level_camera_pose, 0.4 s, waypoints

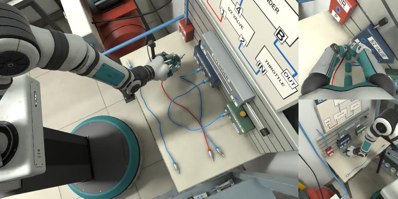R -18 790 395, 63 56 54, 49 26 -84, 8, tips 0 -12 147, 12 -4 147, 7 10 147, -6 9 147, -11 -4 147. Camera 884, -15 95 28, 99 16 0
R496697349563556554549526416008t500500500i500500500m500500500r500500500l500500500

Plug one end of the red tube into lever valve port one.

R501696347575556536526526407000t500501499i498501499m499500499r501493497l507507496
